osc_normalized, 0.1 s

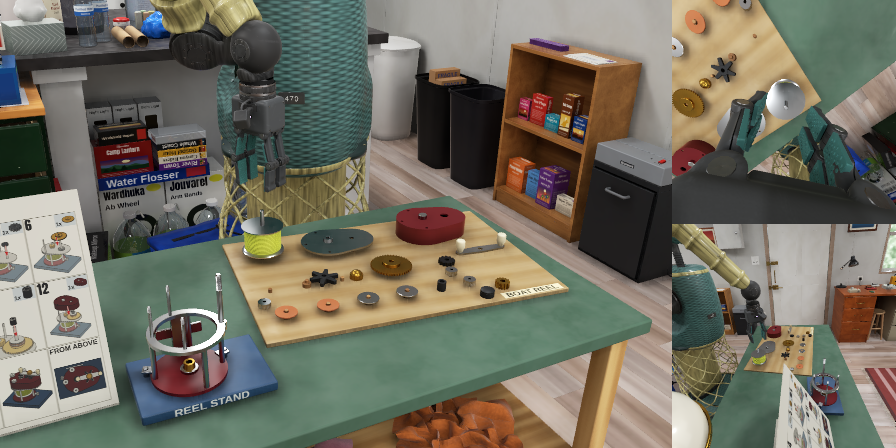R 576 -46 178, 0 0 -100, -58 -81 0, 53. Camera 1755 49 631, -91 3 -42, 3 100 2

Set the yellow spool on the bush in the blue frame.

[-0.029, 0.007, -0.068, 0.000, -0.005, 0.006, 0.05]
